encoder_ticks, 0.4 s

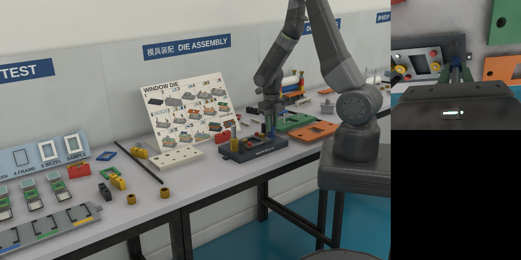R joints 18 35 113 0 33 18, 378 -173 72, 0 0 -100, -58 -81 0, 26. Torso joints 464. Base. Camera 127 1200 600, 38 -86 -35, -92 -38 -7
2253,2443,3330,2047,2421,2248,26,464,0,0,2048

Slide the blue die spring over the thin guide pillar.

2254,2445,3328,2048,2420,2247,40,463,0,0,2048
